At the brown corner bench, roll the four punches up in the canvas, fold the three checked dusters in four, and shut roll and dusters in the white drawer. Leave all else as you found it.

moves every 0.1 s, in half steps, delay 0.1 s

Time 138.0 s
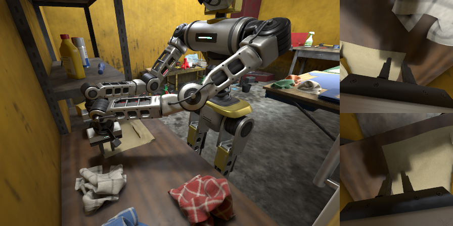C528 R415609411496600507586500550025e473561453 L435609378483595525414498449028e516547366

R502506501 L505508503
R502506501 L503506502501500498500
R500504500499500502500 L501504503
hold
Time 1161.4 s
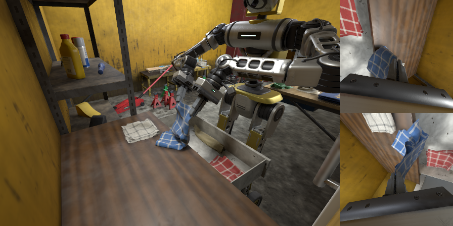C528 R508569412475565428575560528003e513547523 L520571385446580473425440472003e603525352

R492454502508490486500 L504454505508490486500
R495458504508492486500 L505456508508490486500
R500464504508492486500 L505464508508490486500
R504470505510490487500 L507470507508492486500
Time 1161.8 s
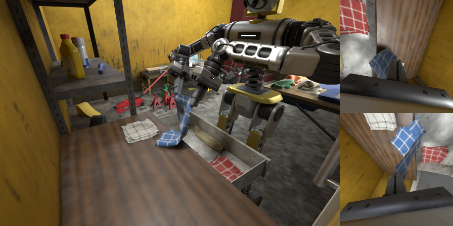C528 R507561413485570431578552536003e509541521 L520562386455586475422449464003e600521353

R509474508510492487500 L514474511507492488500
R518478513509494489500 L523476516507492488500
R529482522509494489500 L535478524506494487500
R535484526509496489500 L542482528506494487500
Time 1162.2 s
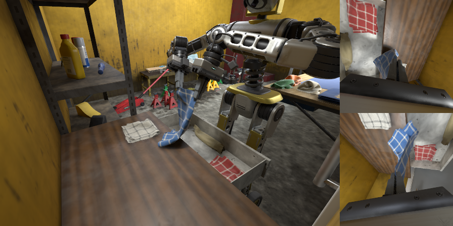C528 R511555416497577436580541545003e507536520 L526556390466591478420460456003e597517354

R538488526509496489500 L543490529507494488500
R538496523508496491500 L542496528506494490500
R535502524508498491500 L540502527506496490500
R535508524507498493500 L538508526506500490500e504498498
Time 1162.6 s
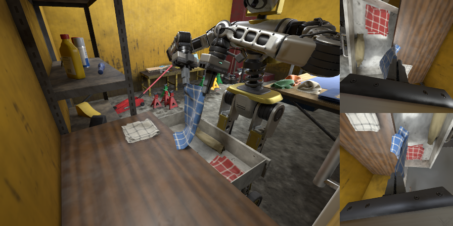C528 R518554421503580440581533548003e506535521 L534554396473594480419467452003e596516354

R536512525505500491500 L538512523505500491500
R538516523505500491500 L536514522505500491500
R538522523505500491500 L536522525505500491500e504502498
R538524523505500491500 L535524524505500491500e501488498
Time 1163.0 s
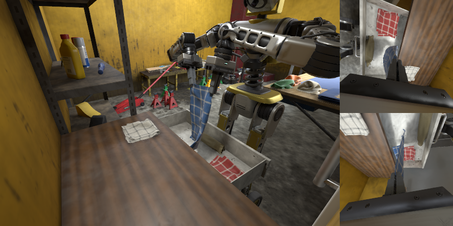C528 R526556426508582443583526550003e507536524 L542557401480597484417474450003e597517354

R531522522504500493500 L530522520504500493500
R521518515503498495500 L522516514503500495500
R510510506 L510510506
R504504500501500498500 L503504502
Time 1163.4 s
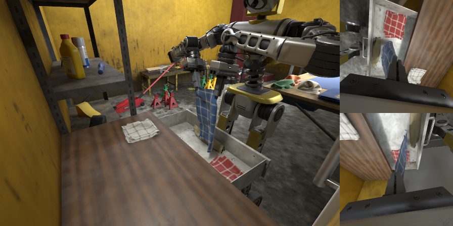C528 R532561430512583445584521551003e509538527 L548561405484598486416479450003e597517353

hold
R500500500 L500500500
hold
hold
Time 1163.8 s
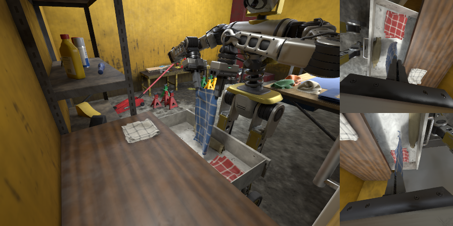C528 R532561430512583446584521550003e509538527 L548562405484598487416479450003e598517353

hold
hold
hold
hold
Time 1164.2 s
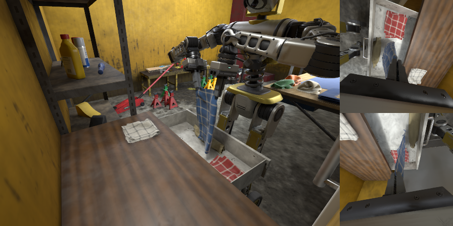C528 R532561430512583446584521550003e509538527 L548562405484598487416479450003e598517353

hold
hold
hold
hold
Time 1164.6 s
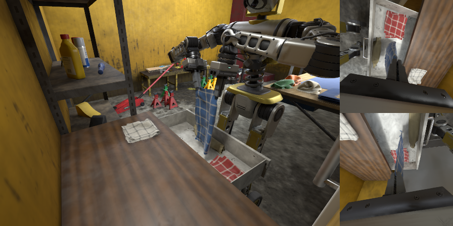C528 R532561430512583446584521550003e509538527 L548562405484598487416479450003e598517353

hold
hold
hold
hold
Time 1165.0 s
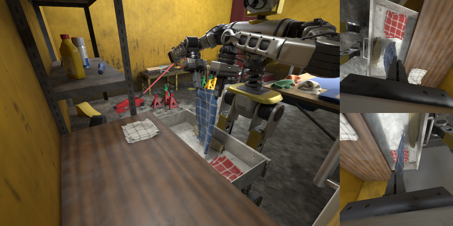C528 R532561430512583446584521550003e509538527 L548562405484598487416479450003e598517353

hold
hold
R504504505 L504504505
R508508510 L508508510501500498500
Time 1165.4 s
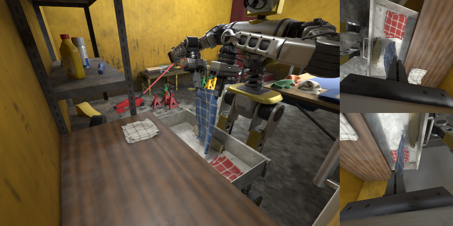C528 R533561431512583446584521550003e509539527 L548562405484598487416479450003e597517353

R511512513501500498500 L512512512
R512514515 L512516515502500497500
R512514515502500497500 L511516513502500497500
R509516512 L510514511502500497500
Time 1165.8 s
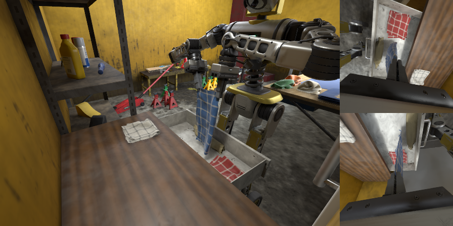C528 R535564433513583446584520551003e510539529 L550565408486598488416481450003e597519354

R506516509501500498500 L507514507
R504514505501500498500 L502516504501500498500
R500514500 L500514500
R497514498 L498514499
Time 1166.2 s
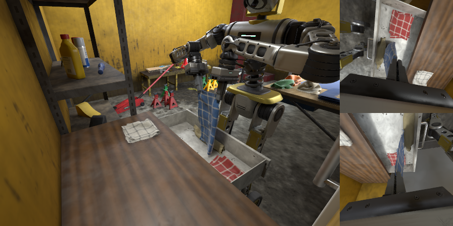C528 R536567435514583447584518551003e511540531 L551568409487598488415483450003e597521354

R497512498 L497512498
R497512498 L495512497
R493512496 L493512496
R488510493 L491510492
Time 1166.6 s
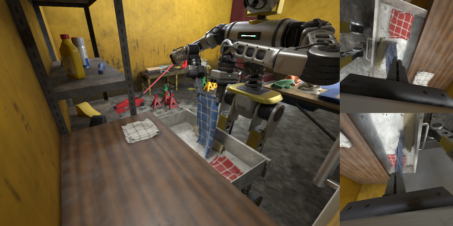C528 R535570434514584447584518550003e512542532 L550571408487598488415483450003e597522354

R483508490 L484508488
R480508487 L478508486
R476510485 L476510485
R474512484 L476510485
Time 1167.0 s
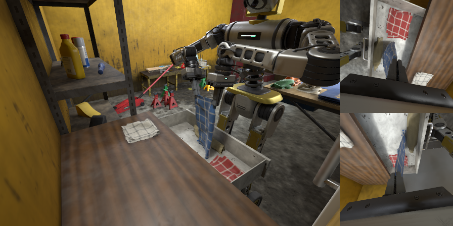C528 R531572432514583447584518551003e512542531 L547573406487598488415483450003e597523355

R476512485 L476512485
R476514485499500502500 L476516485499500502500
R476520485 L476520485
R478524486499500502500 L475522487498500503500
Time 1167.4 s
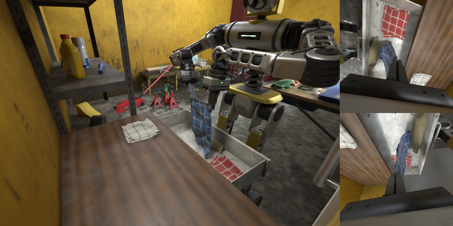C528 R526575428514583447584518551003e512543529 L541576403487598488415482450003e597523355

R478524486498500503500 L478524486
R476524485 L478526486499500502500
R476524485499500502500 L478526486499500502500
R478526486499502502500 L478524486498500503500
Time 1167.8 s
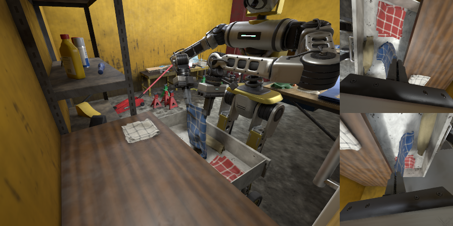C528 R521580425513583446584520551003e512544527 L536582400485598487416481450003e596526356

R477526488498502503500 L478524486
R478524486 L478524486499500502500
R478524486499500502500 L478524486499500502500
R480526487499500502500 L480526487498500503500
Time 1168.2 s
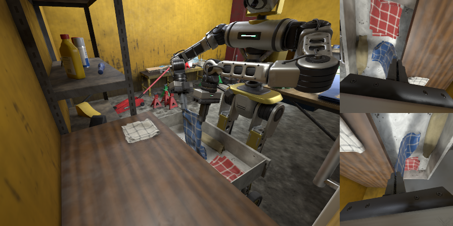C528 R516586422511583445584522550003e513546525 L531587396484598486416479450003e595528357

R480526487498500503500 L480526487
R480524487 L480524487501500503500
R483520490 L483520490e495500504
R487514494 L490514494499500502500
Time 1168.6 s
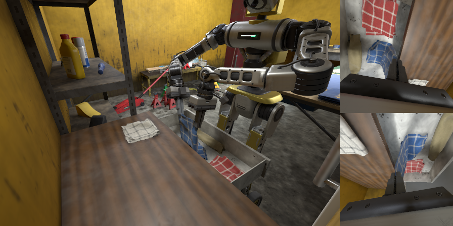C528 R511592419510582444583524550003e514548522 L527593394482597485416477450003e594530359

R495506497499500502500 L495506497
L498502499
R500500500
hold
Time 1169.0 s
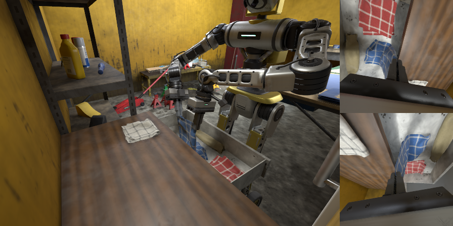C528 R510593419509582444583525550003e514548522 L526594393481597485417476450003e594530359

hold
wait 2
R507490504 L507490504
R515480509501500498500 L515480509
R522470514 L522468514501500498500
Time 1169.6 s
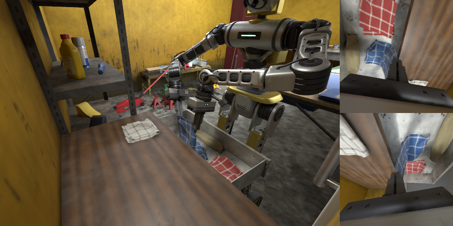C528 R511591420509582444583525550003e514548523 L527592394481597485417476450003e594529358

R527464517502500497500 L527462517
R529460518 L529460518501498498500
R529460518502498497500 L529462518502498497500
R529462518 L527462517502500497500
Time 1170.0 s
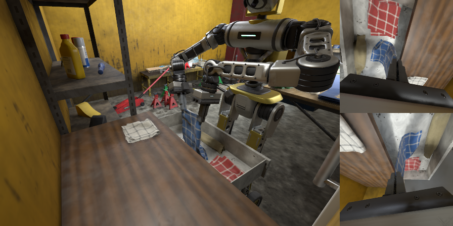C528 R517583423511583445584523550003e512545526 L533584397482597485417477450003e596526356

R529464518502500497500 L529462518
R527464517502500497500 L529462518502500497500
R526462516502498497500 L526462518502498497500
R526462516502498497500 L525462517502498497500
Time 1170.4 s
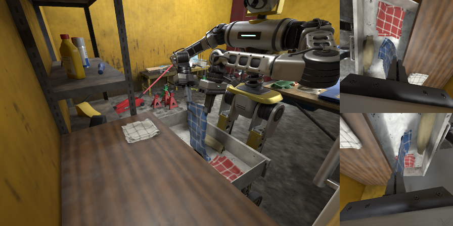C528 R523575427513583446584520551003e511543528 L539576401484598487416480449003e596523355

R526460516503498495500 L525460517503498495500
R523460516503498495500 L526460516503498495500
R521464515503496495500e490478501 L526464518503498495500
R522470514503496495500 L526472516503496495500
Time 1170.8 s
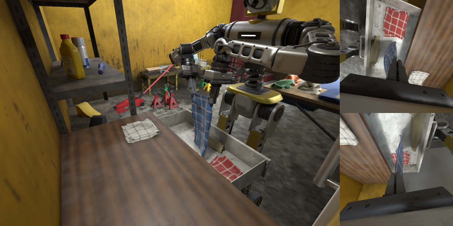C528 R528567430516583447584517552003e510540528 L544568405487598488417482448003e596520355

R522476514 L523478516
R522486514502498497500 L523486516502498497500
R522494514502496497500 L526492516503498495500
R520496513502496497500 L524496515502496497500e497486501
